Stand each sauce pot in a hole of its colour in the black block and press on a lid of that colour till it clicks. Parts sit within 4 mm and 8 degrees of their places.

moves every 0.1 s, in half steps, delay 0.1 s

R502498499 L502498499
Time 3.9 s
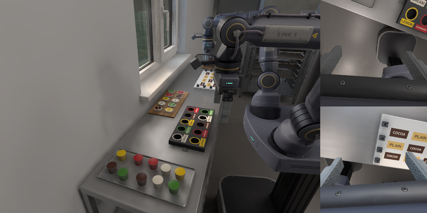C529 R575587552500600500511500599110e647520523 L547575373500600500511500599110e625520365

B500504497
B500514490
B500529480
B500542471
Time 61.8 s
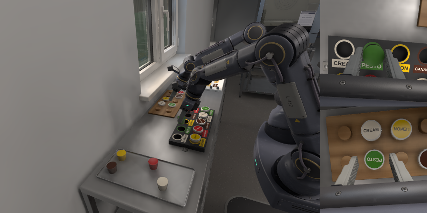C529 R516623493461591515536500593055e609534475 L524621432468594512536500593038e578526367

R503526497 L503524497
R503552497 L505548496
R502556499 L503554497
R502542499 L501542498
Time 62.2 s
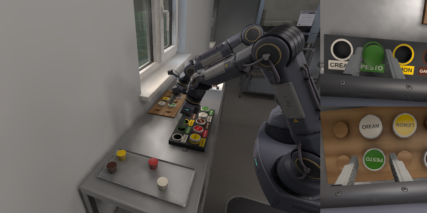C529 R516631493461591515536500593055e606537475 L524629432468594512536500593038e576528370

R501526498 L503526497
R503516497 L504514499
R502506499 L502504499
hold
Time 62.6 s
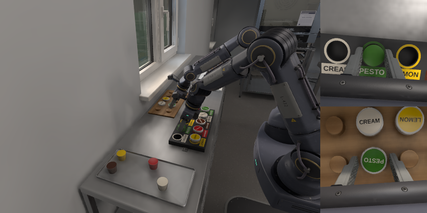C529 R517636493461591515536500593055e604538475 L524633432468594512536500593038e575529372

hold
R501498498500500500490 L501500498500500500511
hold
hold
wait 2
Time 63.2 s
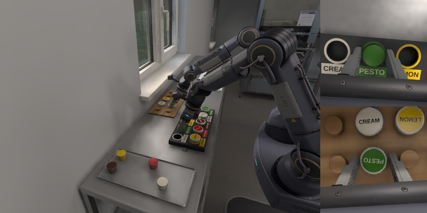C529 R516636493461591515536500593046e604538475 L524633432468594512536500593049e575529372

hold
R502494499 L502494499
R502478499 L502478499
R501460496 L499460498
R503450482 L484450488
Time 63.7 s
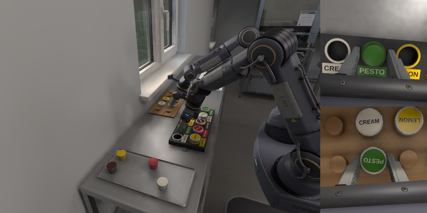C529 R516634493461591515536500593046e605538475 L524632432468594512536500593049e575528372

R506452465 L465452475
R509460445 L444464458
R511472430 L430478448
R512484419 L418488441
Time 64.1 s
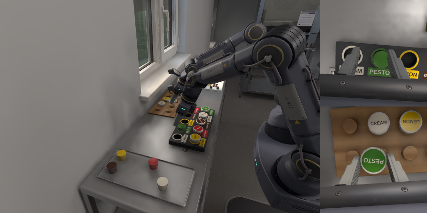C529 R517625486461591515536500593046e609533471 L517622427468594512536500593049e575527365

R513494417 L415494440
R512498415 L410498437
R512500415e498490465 L413500438
R514500413 L411500439
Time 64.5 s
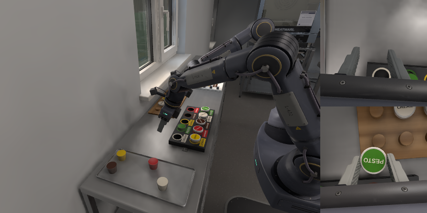C529 R520623467460591515536500593046e610528461 L496621413469594512536500593049e565531357

R514500413 L413498438
R512498415 L413498438
R514498414 L413498438
R514500421 L418498443
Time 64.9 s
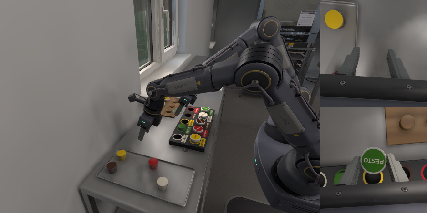C529 R522623450461591515536500593046e610527453 L479621401469594512536500593049e559537353

R513500425 L423498446
R510498441 L437498456
R508498456 L455498469
R506498477 L479498485
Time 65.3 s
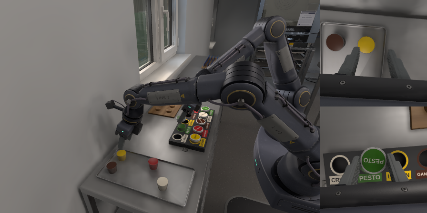C529 R524623435461591515536500593046e610526445 L463621390469594512536500593049e550545351

L494498495
hold
hold
hold
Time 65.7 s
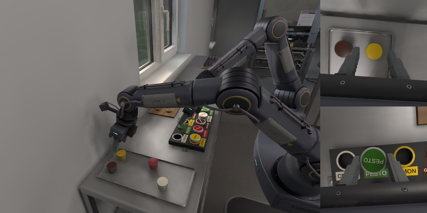C529 R525623432461591515536500593046e610526443 L460621388469594512536500593049e549547350

hold
R503500503 L505496503
hold
L503496503
R502498501
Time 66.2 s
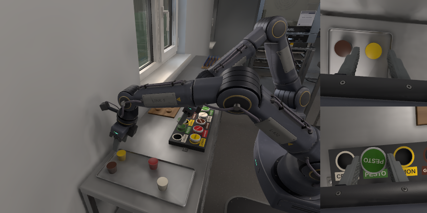C529 R525623432461591515536500593046e610526444 L460620388468594512536500593049e549547350

hold
R502500501 L502504501
R502516499 L502526501
R502532499 L502548501
R502534499 L501552502
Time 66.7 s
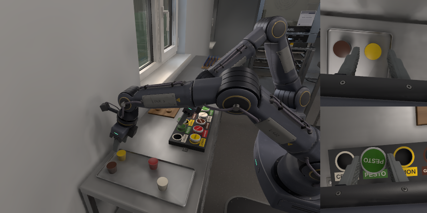C529 R525625432461591515536500593046e608527443 L460624388468594512536500593049e548549351

R504526501 L502542499
R504518501 L502526499
R502510499 L502514501
R502504501 L502506501
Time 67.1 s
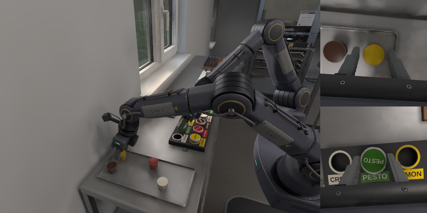C529 R525631432461591515536500593046e606528441 L460633388468594512536500593049e546551351

hold
hold
R502500501500500500508 L502498501500500500487
hold
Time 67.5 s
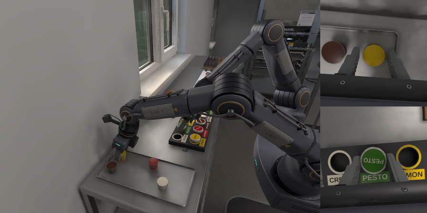C529 R525631432461591515536500593046e606528441 L460633388468594512536500593049e546551351

hold
hold
hold
hold
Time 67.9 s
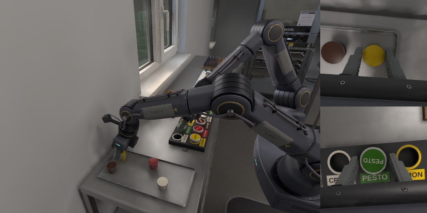C529 R525631432461591515536500593054e606528441 L460634388469594512536500593039e546551351

R502494499 L502492501
R502478499 L502472501
R503460503 L505450503501500502497
R501456516 L508444506
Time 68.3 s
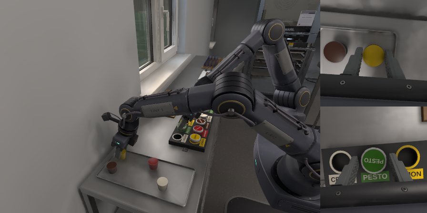C529 R525627432461591515536500593054e608527442 L460628389468594512536500593038e547549351

R496466535 L516452512500500500497
R489482555 L534466530
R486494573 L555478546
R485498582 L571488558
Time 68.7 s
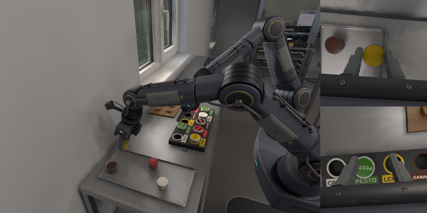C529 R522623443461591515536500593054e610526449 L466621394468594513536500593038e552543352

R484498586 L579494564e532466518
R484498588 L582498565e531472520
R484498588 L580498566e531476526
R484498588 L580498566e532476530
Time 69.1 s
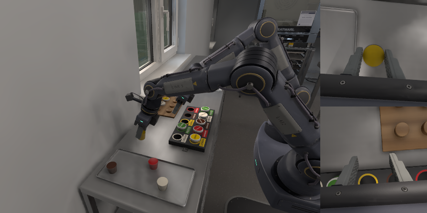C529 R519623459461591515536500593054e609528457 L481621406468594512536500593038e558537355

R484498586 L580498566e530478531
R486500586 L580500566e528482531
R484500588 L583500567e529486535
R484498586 L582498565e529488535
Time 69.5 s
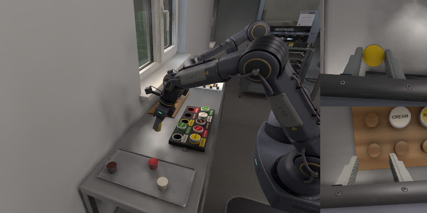C529 R515623478461591515536500593054e608531466 L498621421468594512536500593038e565532362

R484498586 L579498564e527490536
R483498584 L580498566e528492540
R483498584 L580500566e529496541
R485498582 L576500561e526498540
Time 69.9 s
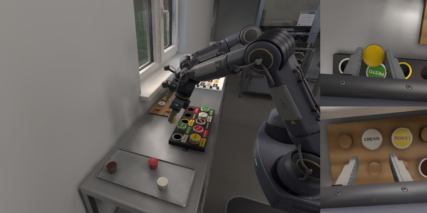C529 R511623497461591515536501593054e606537476 L515621436468594512536500593038e572529369

R485498577 L573498558e525500536
R488498560 L557498546
R492498542 L541498532
R495496518 L521498515
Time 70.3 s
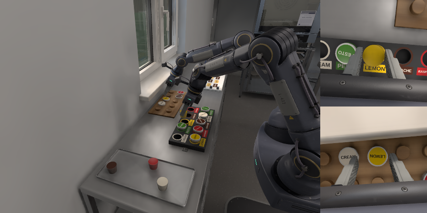C529 R508623513461591515536501593054e603544483 L529621447468594512536500593038e578529377

hold
R501498498
hold
hold
hold
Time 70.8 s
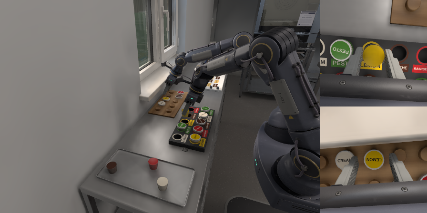C529 R508623514461591515536500593054e603545484 L530621448468594512536500593038e579529378

L501498496
R501496496 L498498494
hold
R501498496
hold
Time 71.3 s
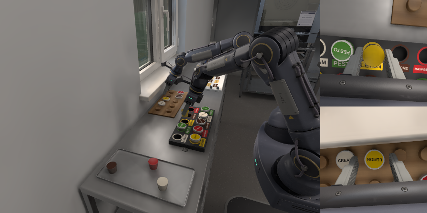C529 R507623514461591515536500593054e603545484 L530621448468594512536500593038e579529378

hold
R503526497 L503526497
R503552497 L505550496
R502556499 L503552497
R501542498 L503538497
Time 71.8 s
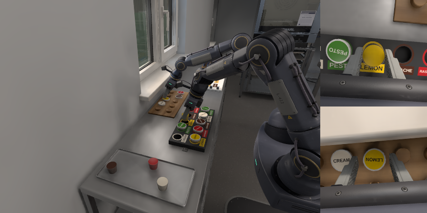C529 R508631514461591515536500593054e601548485 L530629448468594512536500593038e578531381

R503526497 L503526495
R503514497 L501516498
R501504498 L501506498
hold
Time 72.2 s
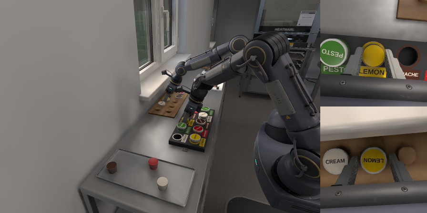C529 R508636514461591515536500593054e600549485 L530633448468594512536500593038e577532383

L501500498
R501498498502500499490 L501500498500500500511
hold
hold
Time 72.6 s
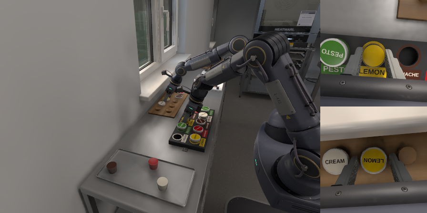C529 R508636514461591515536500593054e599549485 L530633448468594512536500593038e577532383

hold
hold
hold
R501494498 L502494499
R501478498 L502478499
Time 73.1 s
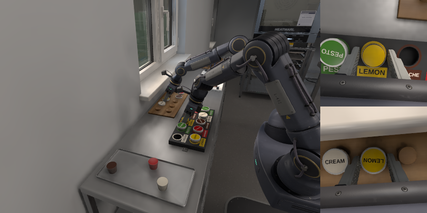C529 R508636514461591515536500593046e599549485 L530633447468594512536500593049e577532383

R503458495 L499458496
R507448481 L490450480
R514452463 L479452458
R522462439 L468464434
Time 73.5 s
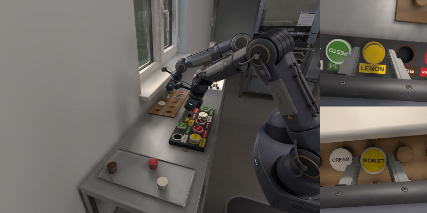C529 R509628511461591515536500593046e603544482 L529625445468594512536500593049e578529376

R525470424 L459474418
R529484414 L454488407
R532494411 L450496402
R534498404 L447498399
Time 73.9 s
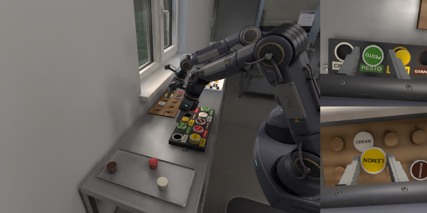C529 R513623498461591516536500593046e607537476 L521621430468594512536500593049e577526366

R534498404 L447498399
R533500409 L450500400
R535500406 L447498399
R535498406 L449498398
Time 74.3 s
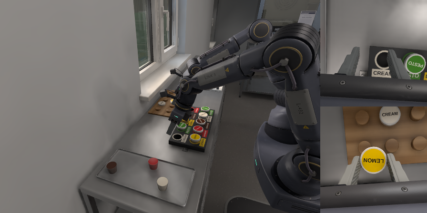C529 R521623475461591516536500593046e612528464 L508621406468594512536500593049e574525350

R533498409 L450498402
R531500414e511486467 L452498408
R529500416e510488470 L453498412
R524498434e507490473 L464498429
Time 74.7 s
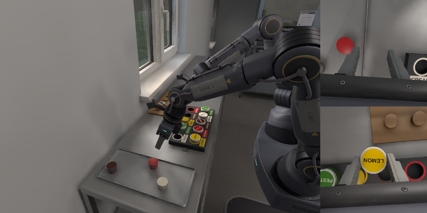C529 R527623458461591516536499593046e614525457 L498621388468594513536500593049e573526342

R518498455e504494478 L477498450
R512500476e501498489 L488498474
Re499500496
hold
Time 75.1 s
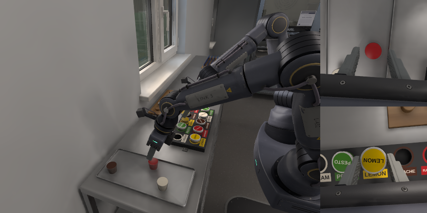C529 R531623447461591516536499593046e616523452 L492621376468594513536500593049e572527337

hold
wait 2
R502498501 L502498501
R503498503 L503498503
hold
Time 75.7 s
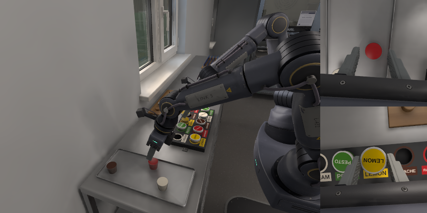C529 R531623447461591516536499593046e616523453 L492621376468594512536500593049e572527338

hold
hold
R502516499 L502524501
R504534499 L501550502
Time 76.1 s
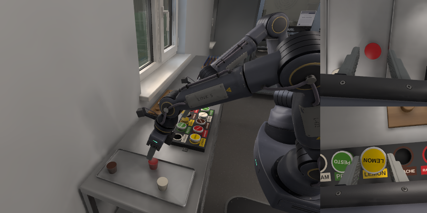C529 R531624448461591516536500593046e615524452 L493622377468594512536500593049e571527338

R504538499 L500556500
R504528499 L500542500
R504516499 L504526499
R502510499 L504516501
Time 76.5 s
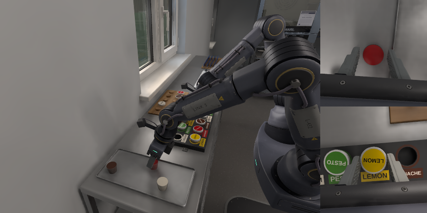C529 R531630447461591516536499593046e612525451 L492632377468594512536500593049e567530340

hold
hold
R502500501
R502500501498500501507 L502498499500500500486
hold
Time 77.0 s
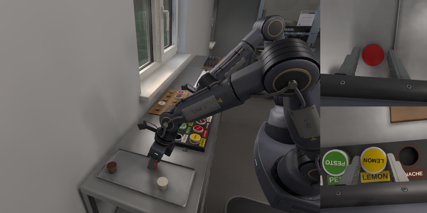C529 R531631447461591516536500593046e611525450 L492633377468594512536500593049e566531340

hold
hold
hold
hold
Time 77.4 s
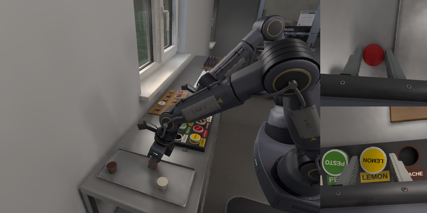C529 R531631447461591515536500593053e611525451 L492633377468594512536500593038e566531340

R502488499 L502484501
R502468499 L502460501
R503456510 L504444505
R503460524 L507448510
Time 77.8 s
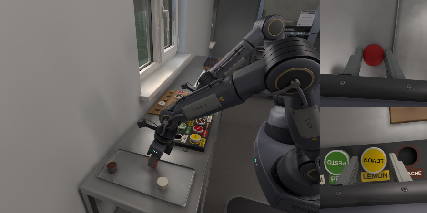C529 R531627447461591515536500593053e614524452 L492628377468594512536500593038e569528339

R502474543 L515460529
R504488562 L529474556
R504498576 L542486579
R505500582 L547494595
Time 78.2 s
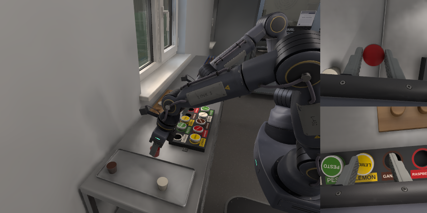C529 R531623458461591515536500593053e618524460 L497621385468594512536500593038e573526343

R506498584 L550498600
R504498584 L553500603
R504498584 L553500603
R504498584 L551498602
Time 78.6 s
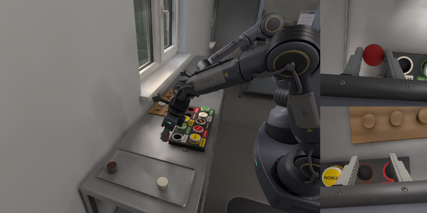C529 R532623474461591515536500593053e619525466 L506621404468594512536500593038e574525351

R504498584 L551498602e501508558
R505500586 L551498602
R504500584 L553498601
R505498582 L552498599
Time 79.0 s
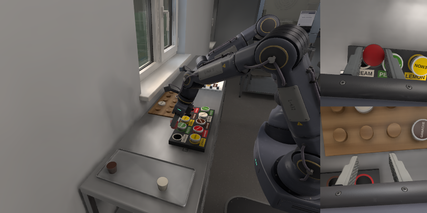C529 R532623492461591515536501593053e621527474 L516621426468594512536500593038e575527364

R505498582 L550500600
R504498582 L550500600
R502498583 L551498602
R504498582 L550498600
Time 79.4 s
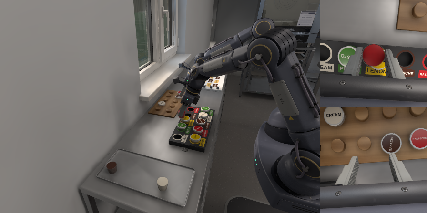C529 R533623511461591515536501593053e622531482 L527621449468594512536500593038e578530379

R505498580 L550498598
R504498578 L549498594
R503498566 L542498579
R502498549 L532498557
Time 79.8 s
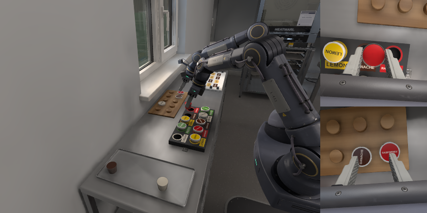C529 R534623530461591514536501593053e621538491 L539621472468594512536500593038e583539397

R502496527 L518498534
R501496510 L508498514
hold
hold
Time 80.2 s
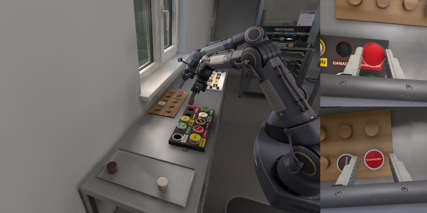C529 R534623536461591515536501593053e621539493 L542621479468594512536500593038e584541401

hold
hold
R501498496 L501498496
L500498494
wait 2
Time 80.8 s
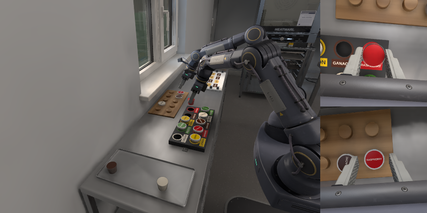C529 R534623536461591515536500593053e621539493 L542621479468594512536500593038e584541400

hold
R501524496 L501524498
R501550496 L503550495
R501556498 L503554495
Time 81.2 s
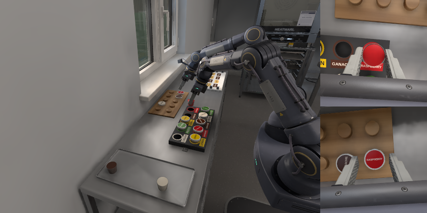C529 R534628536461591515536500593053e619541494 L542626478468594512536500593038e584542402

R501542498 L503540497
R501526496 L503526495
R501514498 L501516496
hold
